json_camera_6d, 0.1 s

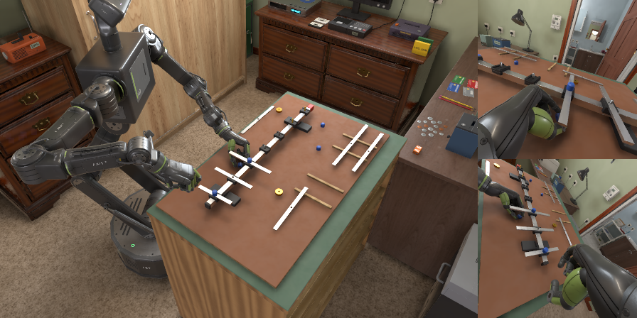R -174 95 1217, 2 71 70, 99 -11 8, 15, tips 18 26 107, 17 68 107, 6 43 74, -10 40 66, -21 39 60. L 4 17 1475, 4 99 -13, -99 5 14, 9, tips 16 -30 125, 15 -63 126, 6 -43 74, -9 -40 66, -22 -39 60. Base. Camera 1926, -3 -72 -70
{"right": {"position": [-0.174, 0.095, 1.217], "rotation": [-0.134, -0.691, 0.711, 0.991, -0.109, 0.081], "gripper": 0.015, "thumb": [0.018, 0.026, 0.107], "index": [0.017, 0.068, 0.107], "middle": [0.006, 0.043, 0.074], "ring": [-0.010, 0.040, 0.066], "little": [-0.021, 0.039, 0.060]}, "left": {"position": [0.004, 0.017, 1.475], "rotation": [-0.144, -0.124, -0.982, -0.989, 0.054, 0.139], "gripper": 0.009, "thumb": [0.016, -0.030, 0.125], "index": [0.015, -0.063, 0.126], "middle": [0.006, -0.043, 0.074], "ring": [-0.009, -0.040, 0.066], "little": [-0.022, -0.039, 0.060]}, "base": [0.000, 0.000, 0.000]}

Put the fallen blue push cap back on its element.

{"right": {"position": [-0.174, 0.095, 1.217], "rotation": [-0.134, -0.691, 0.710, 0.991, -0.109, 0.081], "gripper": 0.015, "thumb": [0.017, 0.025, 0.107], "index": [0.017, 0.068, 0.107], "middle": [0.006, 0.043, 0.074], "ring": [-0.010, 0.040, 0.065], "little": [-0.021, 0.039, 0.060]}, "left": {"position": [0.005, 0.018, 1.476], "rotation": [-0.144, -0.123, -0.982, -0.989, 0.055, 0.138], "gripper": 0.000, "thumb": [0.015, -0.036, 0.125], "index": [0.016, -0.057, 0.126], "middle": [0.006, -0.043, 0.074], "ring": [-0.009, -0.040, 0.066], "little": [-0.021, -0.039, 0.060]}, "base": [0.000, 0.000, 0.000]}
